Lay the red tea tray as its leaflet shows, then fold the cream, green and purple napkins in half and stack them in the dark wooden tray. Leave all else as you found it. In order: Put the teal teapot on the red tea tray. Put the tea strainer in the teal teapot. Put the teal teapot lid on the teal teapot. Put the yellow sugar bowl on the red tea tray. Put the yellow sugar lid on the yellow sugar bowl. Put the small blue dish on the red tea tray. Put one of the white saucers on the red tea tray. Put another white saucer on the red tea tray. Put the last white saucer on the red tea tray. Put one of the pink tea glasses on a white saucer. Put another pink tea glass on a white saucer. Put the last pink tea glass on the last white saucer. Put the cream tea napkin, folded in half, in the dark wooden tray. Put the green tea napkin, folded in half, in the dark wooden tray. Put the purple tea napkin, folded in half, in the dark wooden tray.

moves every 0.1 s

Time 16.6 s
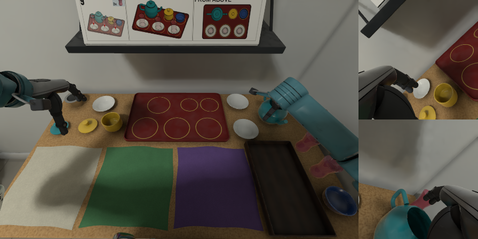C552 R597613354515598515570479569096t516473614i521620614m504624613e608582266 L428581320500600500499500400096t515512623i521394624m504394625e396587261 E500552

R502513502t499503501i500498501m500497501
R501512502t500508504i500494503m500496502
R501510502t500499500i500501500m500501500
R501507501t500502501i500497501m500498501
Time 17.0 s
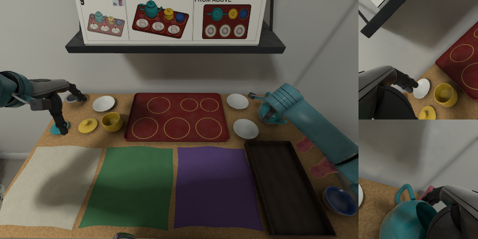C552 R597618355514598515570479568096t515480618i521615618m504620616e607583266 L428581320500600500499500400096t515512623i521394624m504394625e396587261 E500552

R501504500t500510503i500491503m500494502
Rt500497498i500501499m500501500
Rt500494497i500506498m500502501
Rt500491496m500503500
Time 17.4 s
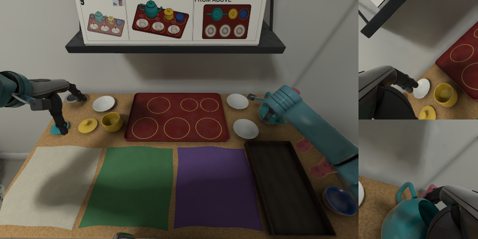C552 R598619355514598515570479568096t515478617i521616617m504620617e607584265 L428581320500600500499500400096t515512623i521394624m504394625e396587261 E500552

Rt500498500i500501500m500498502
Rt500508505i500493504m500492505
Rt500512507i500488508m500487508
Rt500511506i500489507m500487506
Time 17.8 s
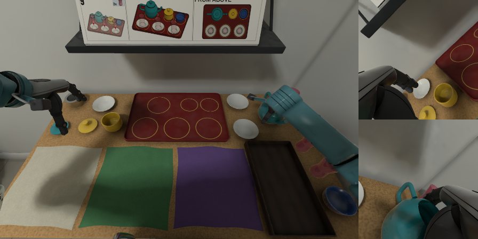C552 R598619355514598515570479568096t515482620i521613620m504613622e607584265 L428581320500600500499500400096t515512623i521394624m504394625e396587261 E500552

Rt500507503i500488505m500487503
Rt500509502i500494502m500488501
Rt500506502m500502500
Rt500507502i500497501m500504500
R500500500t500508503i500495502m500502501
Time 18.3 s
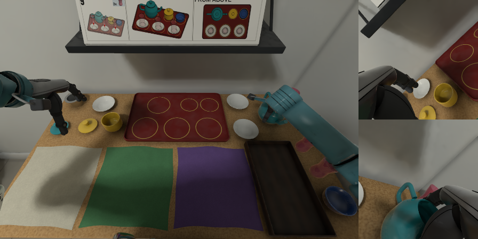C552 R598619355514598515570479568096t515489623i521606624m504605625e607584265 L428581320500600500499500400096t515512623i521394624m504394625e396587261 E500552

Rt501509502i500494502
Rt501510503i500492503m500498501
Rt501514504
Ri500492503m500499500
Rt501509503i499494502m500501499
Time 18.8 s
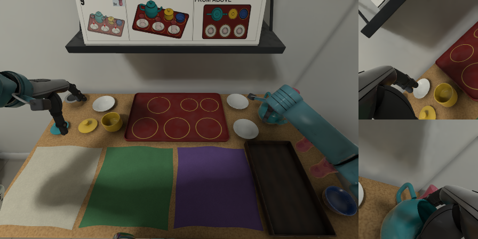C552 R598619355514598515570479568096t514487622i521607624m504603626e607584265 L428581320500600500499500400096t515512623i521394624m504394625e396587261 E500552

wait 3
Rt501509502i500493502m500499500
Rt501510503
Rt501511503i500492503
Rt500512503m500499501
hold
Rt500514503i500490503m500498500
Rt500515503i500489503
Rt500515503i500488503m500497500
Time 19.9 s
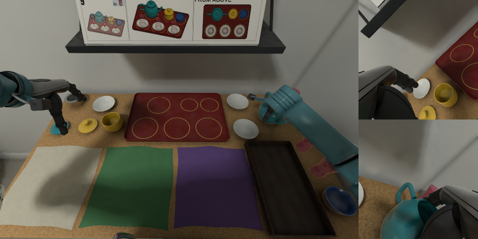C552 R598619355514598515570479568096t515490624i521605624m504603625e607584265 L428581320500600500499500400096t515512623i521394624m504394625e396587261 E500552

Rt500516503
Rt501517503i499489503m500497500
R501499501t501519503i499489503
R501497501t501519504i499487504m500496501
R501494501
R500491500
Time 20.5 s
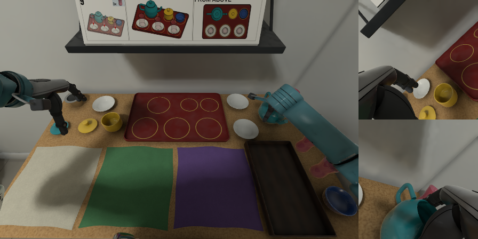C552 R598619355514598515570479568096t515489624i521606624m504602626e607583265 L428581320500600500499500400096t515512623i521394624m504394625e396587261 E500552

R499489500
R499489500
R500490500
R500489500
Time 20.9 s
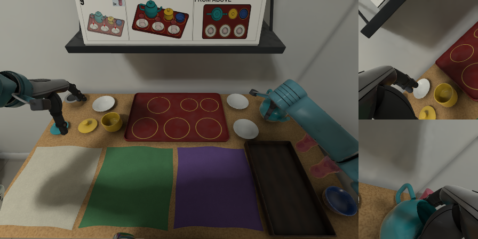C552 R598614355514598515570479568096t515488623i521605624m504602626e608582266 L428581320500600500499500400096t515512623i521394624m504394625e396587261 E500552

R500490500
R500492500
hold
hold
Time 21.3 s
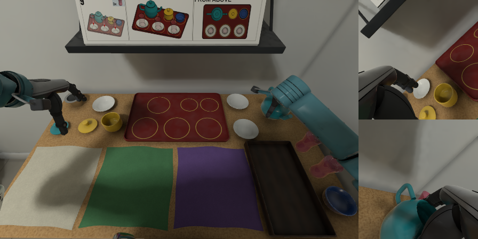C552 R598611355514598515570479568096t515488623i521605624m504602626e608582267 L428581320500600500499500400096t515512623i521394624m504394625e396587261 E500552

hold
R494498500500498500500
R488498501500496500500
R482499501500494500500
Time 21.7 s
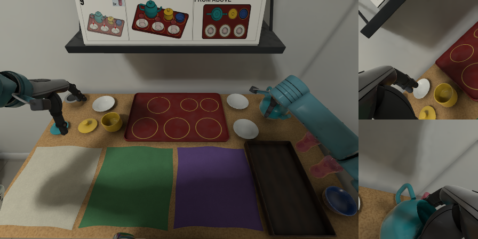C552 R595611355514598515568479570096t515488623i521605624m504602626e608582267 L428581320500600500499500400096t515512623i521394624m504394625e396587261 E500552

R479499501500492500500
R475499501500491500500
R472499502500489500500
R468498502500488500500e495500505
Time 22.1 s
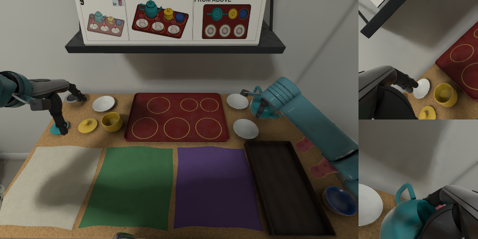C552 R585611356512598517558479579096t515488623i521605624m504602626e605583268 L428581320500600500499500400096t515512623i521394624m504394625e396587261 E500552

R466499502500487500500t500523504i500487503m500498500e495500506
R465499502500487500500e493502506
R465499503500487500500e491503507
R465498503500487500500e491502507
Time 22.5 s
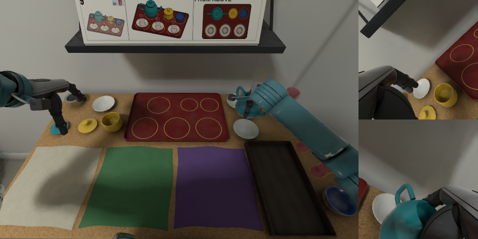C552 R570611357509598519541479589096t514489623i522605625m504601626e602584271 L428581320500600500499500400096t515512623i521394624m504394625e396587261 E500552

R466498502500487500500e490501507
R465498502500487501500e490501507
R465499502500487501500e489501507
R465500502500487500500t502522504i499488503e489501508
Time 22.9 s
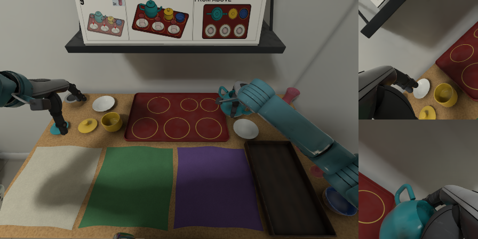C552 R554611359505598520523479595096t514489623i522605625m504601626e597584274 L428581320500600500499500400096t515512623i521394624m504394625e396587261 E500552

R466499503500487500500
R466498503500486500500
R465498503500486501500
R465499504500487501500
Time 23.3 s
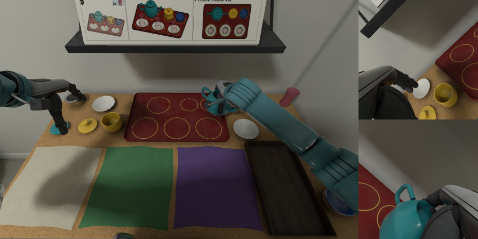C552 R539611360500598521503479598096t515489623i521605625m504601626e592584278 L428581320500600500499500400096t515512623i521394624m504394625e396587261 E500552

R466499506500487500500
R466499507500487500500
R466499507500487501500
R466499507501487501500e485493512
